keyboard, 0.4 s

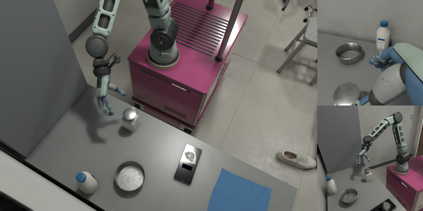R -138 808 467, 58 76 -30, -46 0 -89, 81, tips 13 -8 104, 17 84 106, 3 87 105, -11 87 102, -23 83 88. Camera 1766, 2 87 49, 100 -2 0

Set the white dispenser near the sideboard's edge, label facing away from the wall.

> a2 r17 s1 j1 x1
